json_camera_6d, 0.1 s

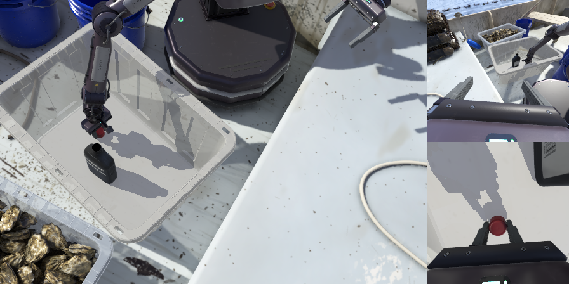R -450 -41 2022, -9 44 89, -67 63 -38, 38. L 370 -325 1489, -76 63 18, -48 -73 49, 110. Camera 1857, 9 -44 -89
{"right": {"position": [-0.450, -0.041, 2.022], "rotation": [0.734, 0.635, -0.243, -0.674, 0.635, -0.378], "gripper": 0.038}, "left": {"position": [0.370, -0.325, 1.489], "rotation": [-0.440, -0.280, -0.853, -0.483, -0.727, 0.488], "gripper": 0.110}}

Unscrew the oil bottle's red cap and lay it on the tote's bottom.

{"right": {"position": [-0.451, -0.038, 2.027], "rotation": [0.734, 0.635, -0.241, -0.674, 0.634, -0.380], "gripper": 0.028}, "left": {"position": [0.370, -0.325, 1.489], "rotation": [-0.440, -0.282, -0.853, -0.483, -0.726, 0.489], "gripper": 0.110}}
